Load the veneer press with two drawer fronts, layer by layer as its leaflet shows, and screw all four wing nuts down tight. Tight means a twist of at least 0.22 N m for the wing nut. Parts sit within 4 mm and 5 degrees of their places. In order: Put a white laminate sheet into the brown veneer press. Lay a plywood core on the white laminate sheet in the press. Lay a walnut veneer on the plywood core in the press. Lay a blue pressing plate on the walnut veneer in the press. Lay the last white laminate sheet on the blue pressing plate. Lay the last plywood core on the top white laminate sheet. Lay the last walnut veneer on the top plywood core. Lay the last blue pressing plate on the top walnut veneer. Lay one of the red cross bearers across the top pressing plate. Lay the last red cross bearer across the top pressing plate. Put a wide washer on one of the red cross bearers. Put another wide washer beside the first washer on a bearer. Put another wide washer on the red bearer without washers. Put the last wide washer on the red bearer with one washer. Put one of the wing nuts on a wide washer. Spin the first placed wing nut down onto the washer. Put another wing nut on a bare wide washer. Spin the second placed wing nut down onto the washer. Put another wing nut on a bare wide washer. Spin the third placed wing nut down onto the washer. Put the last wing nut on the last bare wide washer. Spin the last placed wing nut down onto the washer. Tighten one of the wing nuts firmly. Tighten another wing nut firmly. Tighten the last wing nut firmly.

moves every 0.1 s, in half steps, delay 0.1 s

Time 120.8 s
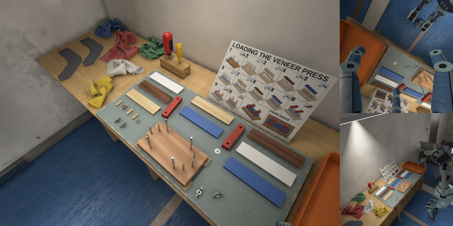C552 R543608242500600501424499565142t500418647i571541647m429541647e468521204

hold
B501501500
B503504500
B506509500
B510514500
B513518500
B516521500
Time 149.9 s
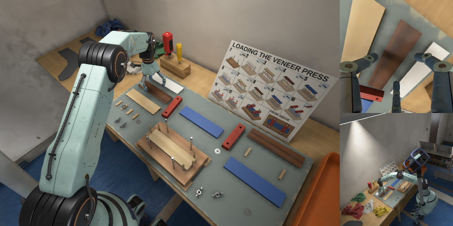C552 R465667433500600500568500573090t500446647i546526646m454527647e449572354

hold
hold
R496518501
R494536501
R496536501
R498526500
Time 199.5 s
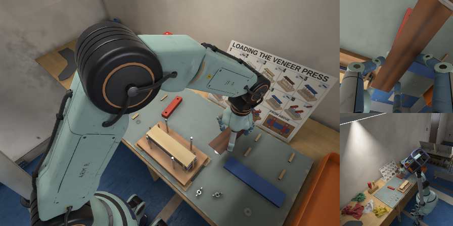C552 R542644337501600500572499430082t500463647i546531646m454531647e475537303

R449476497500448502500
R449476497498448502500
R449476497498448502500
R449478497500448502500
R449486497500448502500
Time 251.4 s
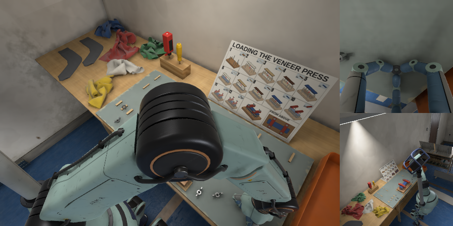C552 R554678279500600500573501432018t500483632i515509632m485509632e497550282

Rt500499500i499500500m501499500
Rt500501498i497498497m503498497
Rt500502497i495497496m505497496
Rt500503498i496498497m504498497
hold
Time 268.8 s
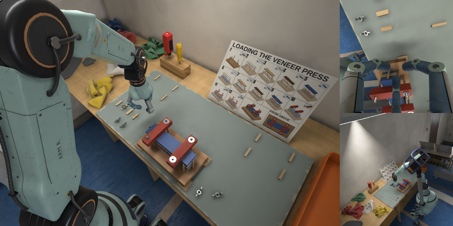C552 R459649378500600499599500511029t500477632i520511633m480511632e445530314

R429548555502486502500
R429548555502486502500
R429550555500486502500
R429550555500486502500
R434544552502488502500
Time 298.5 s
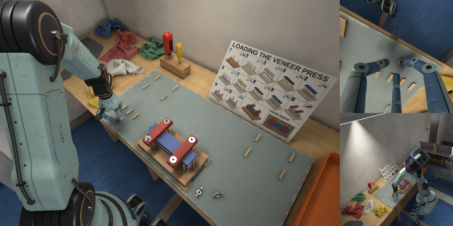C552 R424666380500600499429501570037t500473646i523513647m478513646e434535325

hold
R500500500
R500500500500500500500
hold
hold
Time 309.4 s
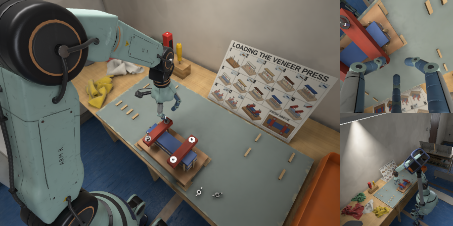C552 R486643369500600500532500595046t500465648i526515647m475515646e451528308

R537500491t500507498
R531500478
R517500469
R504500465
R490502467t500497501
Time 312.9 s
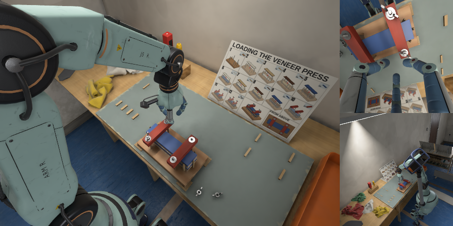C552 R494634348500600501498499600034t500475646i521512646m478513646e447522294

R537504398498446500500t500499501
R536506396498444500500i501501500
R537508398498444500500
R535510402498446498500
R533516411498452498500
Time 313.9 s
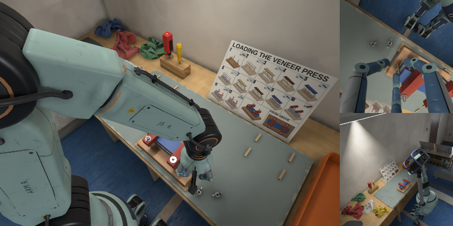C552 R510648304499600501424499565037t500473647i523513647m477513647e451522287

R512586465500488498500
R510572476
R505554483
R503528491498500500500
hold
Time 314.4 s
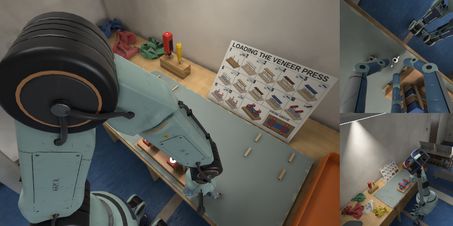C552 R513667296500600500419499559037t500473647i523513647m477513647e468529290

R500500500
hold
hold
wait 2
R502516500500506500500
R504532497502512500500
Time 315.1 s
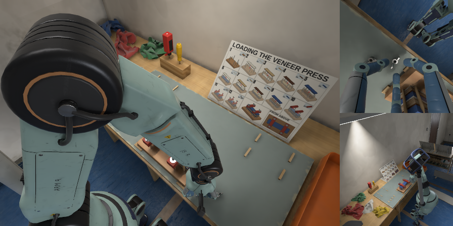C552 R513668296500600500420500559037t500473647i523513647m477513647e471530291

R504534497
R502526500
R498514500
hold
hold
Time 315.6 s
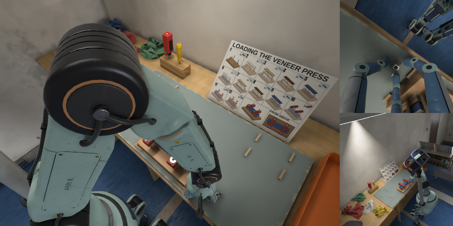C552 R513674295500600500423499563037t500473647i523513647m477513647e476533292

hold
Rt500506500i496498500m505497500
hold
Rt500506500i496497500m505497500
Rt500506500i496497500m505497500
Rt500506500i496497500m505497500
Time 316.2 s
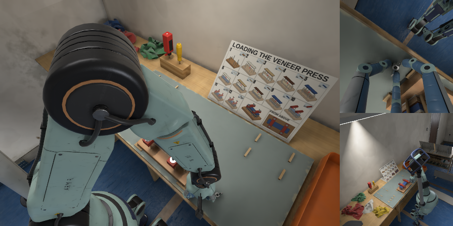C552 R513674295500600500423499563025t500480647i519511647m482510647e476533292

Rt500506500i495498500m505497500
Rt500506500i495498500m505497500
Rt500500499i495497500m501499500
Ri495496499
Rt500500499i494496499
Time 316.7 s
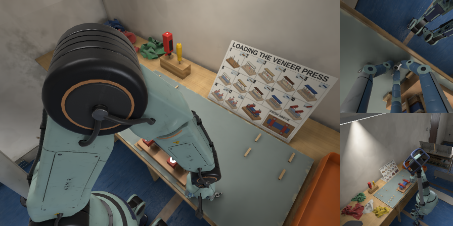C552 R513674295500600501423499563016t500484647i513508647m486508648e476533292

Ri499499499m503499498
Rt500505498i496498498m507496497
Rt500507497i496497497m508495496
Rt500505498m505496498
Rm504496498
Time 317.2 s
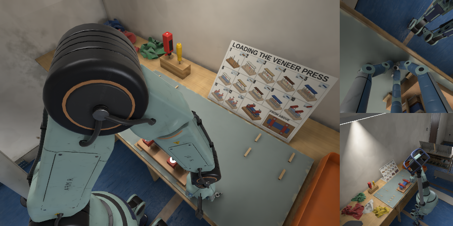C552 R513674295500600501423499563012t500485647i511507646m488508647e476533292

Ri497498499m504495498
hold
R500498500
R500484502
R501466504500502500500
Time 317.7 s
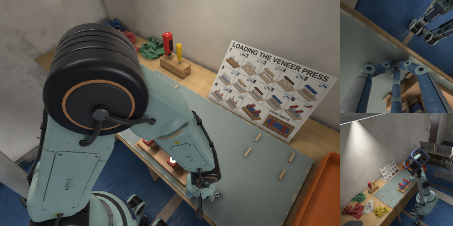C552 R513674295500600500422499563012t500484647i511506646m488507647e476533292

R500444512500510500500
R498428523498520500500
R496416535498536500500
R496410543500552500500t500506498i496497498m505494497
R497420549500562500500t500507497i496497497
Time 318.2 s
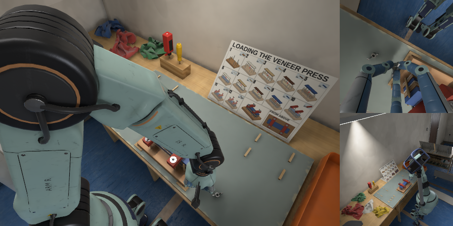C552 R513655302500600500437500578012t500484647i511506646m488507647e457524289

R496434556500568500500m506493496
R496450560500574500500
R495460562502576500500
R495468562502576500500
R495474564502578500500
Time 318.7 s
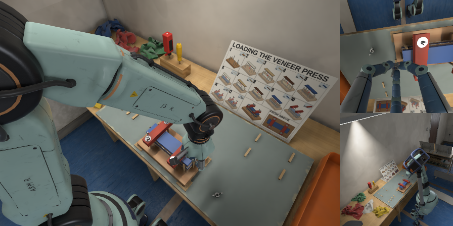C552 R511641315501600500491500600011t500485647i510506646m488507647e450522289

R495482564500578500500
R495488562500574500500
R494494558502564500500
R495498550502546500500
R497500529502526502500i497497499
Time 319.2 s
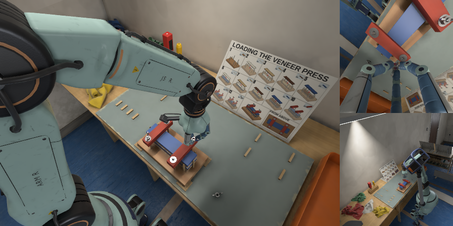C552 R509636332501600499556500583011t500485647i510506646m488507647e451523292

hold
hold
hold
hold
hold
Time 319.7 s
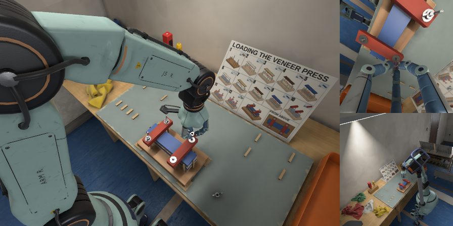C552 R509636336500600500565500576011t500485647i510506646m488507647e452524294

hold
R500514502498506500500
R501526504496512501500
R503524504498510500500
R502516502
R500510500
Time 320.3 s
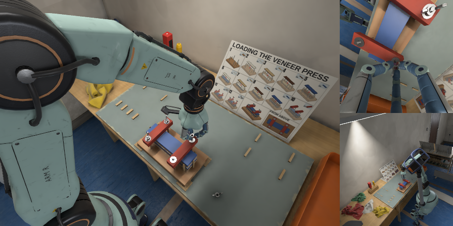C552 R509640336499600499569501572011t500485647i510506646m488507647e454525296

R500506500
R500504500
R500504500
hold
hold
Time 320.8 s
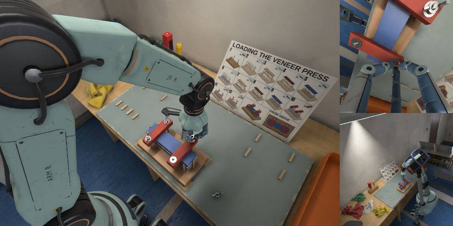C552 R509642336499600499569501572011t500485647i510506646m488507647e455525297

hold
R500504500
R500508500i498497498
R500510500
R500508500
R500506500
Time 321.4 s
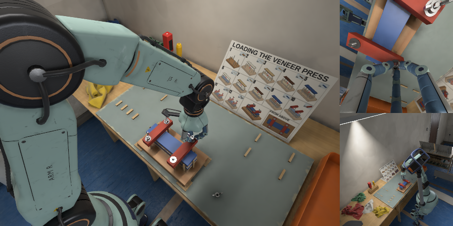C552 R509644336499600499569501572011t500485647i511506646m488507647e456526297

R500506500
hold
Ri498498499m504495497
Rm505494497
hold
Rt500506497m504495497
Rt500502499i499499500m501498499
R500502500502500500500t500499500i501501500m499501500
R500500500t500497500i503502500m497502500
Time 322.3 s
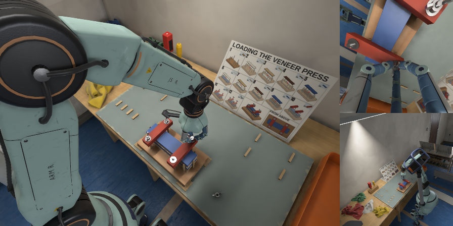C552 R509645336499600499569501572012t500484647i511506646m488507646e456526297

R502500500502500500500t500495500i505503500m495502500
R502498502t500485499i514508500m486508500
R503496504t500489499m488506500
R505494503t500493500m492505500
R505494503t500499500
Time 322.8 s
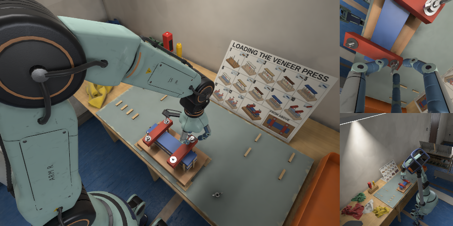C552 R510644337500600500569500572040t500470646i523513646m476514646e456526297

R505494503
R503496504
R497498515
R490500526
R498500533
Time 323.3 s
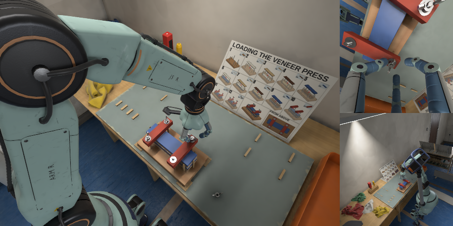C552 R510643339500600500569500572043t500470646i526515646m474515647e456526298

R510500533
R521500525
R529502517t500503500
R533502504
R533500492t500505499
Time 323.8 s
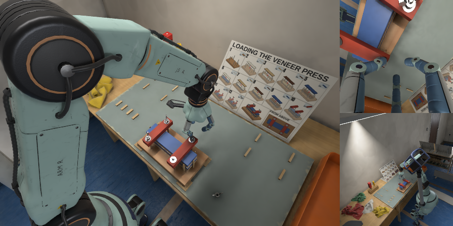C552 R514643345499600500569501572045t500467647i526515646m474515647e460529301

R529500479t500505499
R519500470500500498500t500504499
R504500465
R490500465
R479500473t500498501
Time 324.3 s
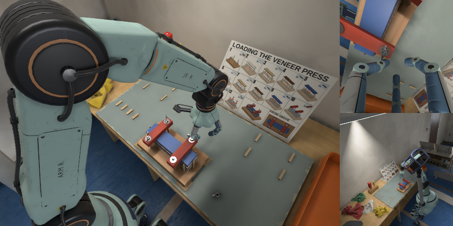C552 R519643339500600500570500572040t500475646i526515646m474515647e461529300

R470502481t500496501
R467502496t500494501
R465500508
R473500521t500494501
R483500529t500496501
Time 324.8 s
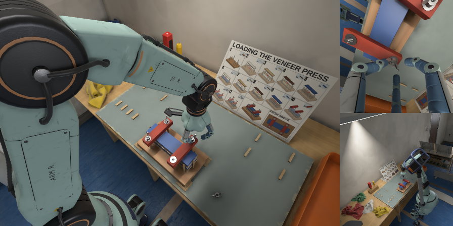C552 R510643338500600500569500572043t500470646i526515646m474515647e456526298

R496500535
R510500535t500500501
R523500526
R529502517t500503500
R533502504t500505499
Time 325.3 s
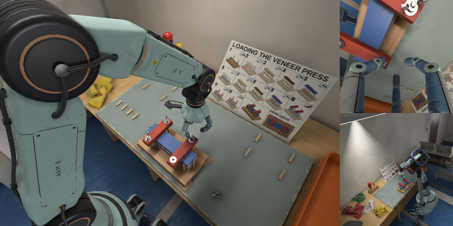C552 R512643345500600500569500572047t500465648i526515646m474515647e459528301

R535502492t500507498
R531500478t500507498
R519500468t500505498
R502500465t500502500
R490500465t500499500
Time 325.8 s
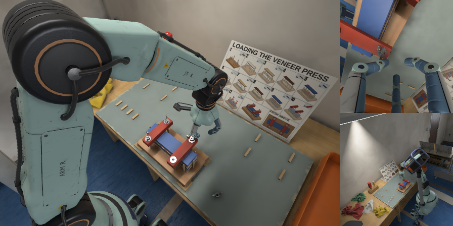C552 R519643341500600500570500572041t500474645i526515646m474515647e462529301

R479500473t500497501
R471502483t500495501
R467502496t500494502
R467500508t500493502
R473500521t500494502
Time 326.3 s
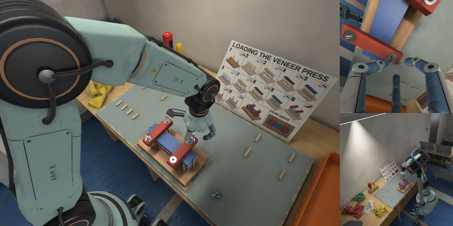C552 R513643337500600500569500572042t500473646i526515646m474515647e458526297

R481500532
R496500535
R510500533
R523500526t500502499
R527502517t500504499
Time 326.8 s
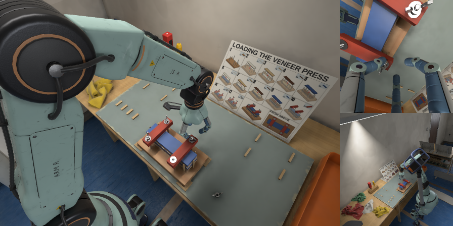C552 R511643344500600500569500572047t500465648i526515646m474515647e458527300

R520502509t500506499
Rt500507499
Rt500507498
hold
Rt500505498
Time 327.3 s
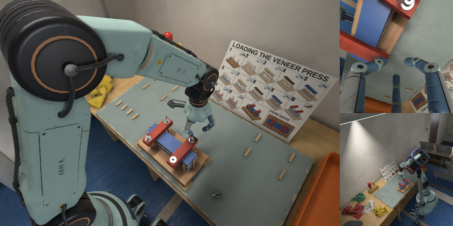C552 R514644346500600500570500572044t500469647i526515646m474515647e460529302

R506498499
R519498493t500504499
R528500485
R524500475t500503500
R513500469
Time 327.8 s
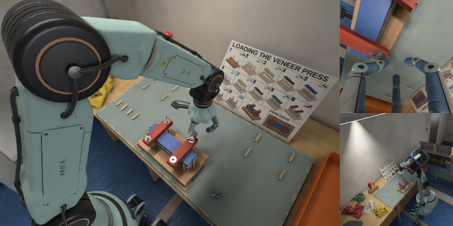C552 R518643344500600500570500572041t500474646i526515646m474515647e462529302

R500500465t500499501
R486502468t500497501
R475502476t500495501
R473500485t500494501
R481492493t500493502
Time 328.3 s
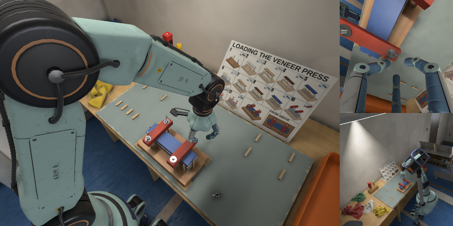C552 R516643337500600500570500572040t500476645i526515646m474515647e459527298

R491482497t500493502
R498472500t500494501
R500470500
R500482500t500501499
hold
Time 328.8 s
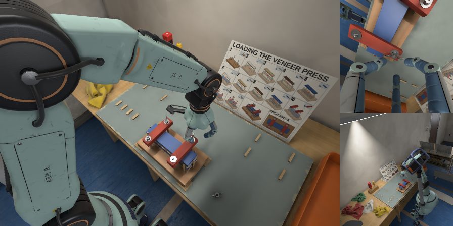C552 R514638336500600500569500572045t500467647i526515646m474515647e455525296

Rt500503500
hold
R501496496500498500500
R505484485500494500500t500503499i495498499m505497499
R511478470500484500500t500501500i500500501m501500500
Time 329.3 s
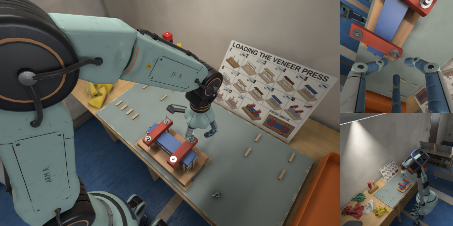C552 R514636335500600500568500573041t500471647i525514646m475515646e454525295

R519486448500468500500t500504499i496498499m504498499
R524498431500456502500t500500501i501500500m500500501
R527508424500450502500t500503499i496497499m505497499
R527522424500448500500t500501500i500500501m500499500
R526546426498448498500t500500501m499500500
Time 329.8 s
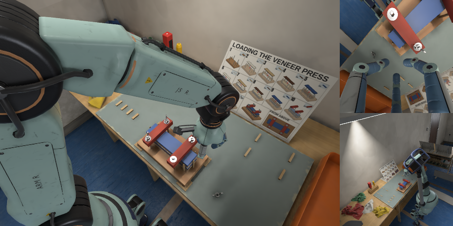C552 R520635319500600501539499592034t500474646i522512646m479513646e454524291

R522568431498452500500t500499501
R523582437498456500500
R522588439500458500500
R518586444500462498500
R516576451498468498500
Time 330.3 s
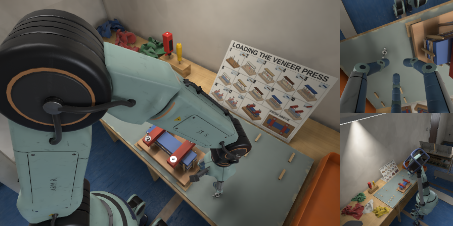C552 R527658300499600501495499600037t500473647i523513647m477513646e470530290

R512560463498480498500
R510542474500490498500
R503522485
hold
R500498502500500500500
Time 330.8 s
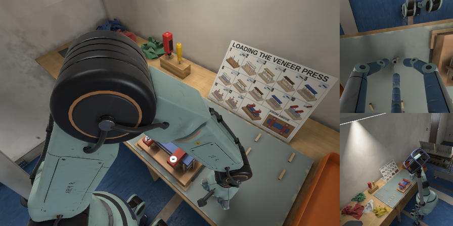C552 R529667293500600500484500599037t500473647i523513647m477513646e478534289

hold
R500500500
hold
hold
R504516497500494500500
R505532495500488500500
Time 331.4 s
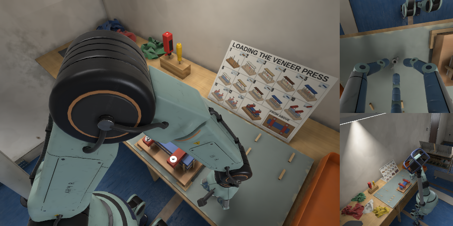C552 R529668293500600500483500598037t500473647i523513647m477513646e479535289

R504536497
R502528500
R500514500
hold
hold
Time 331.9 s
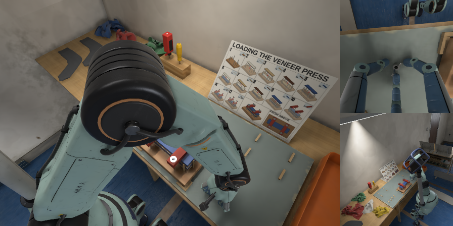C552 R530674293500600500479500598037t500474647i523513647m477513646e483538290

Rt500503500i498499500m501499501
Rt500506500i495497500m504498501
Rt500506500m504498500
Rt500506500i495497500m506497500
Rt500506500i495497500m506497500
Rt500506500i495497500m505497500
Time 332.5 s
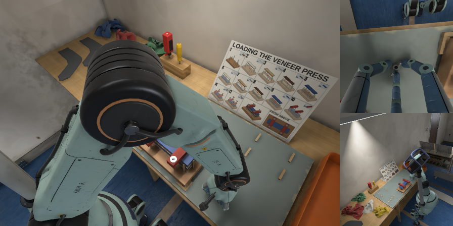C552 R530674293500600500479500598024t500481647i517510647m481511647e483538290

Rt500506500i495497500m506497500
Ri495497499m506497499
Rt500500499i499500499m506496499
Rt500500499m506496499
Rt500503499i499498499m501498499
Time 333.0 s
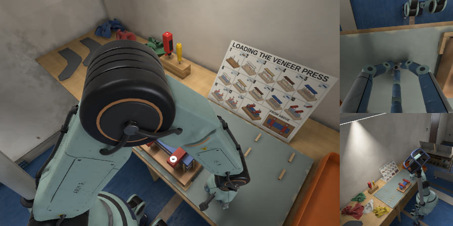C552 R530674293500600500479500598014t500485647i513509647m488508647e483538290

Rt500507498i495496498m504497498
Rt500509496i492494496m506496496
hold
hold
Rt500507497
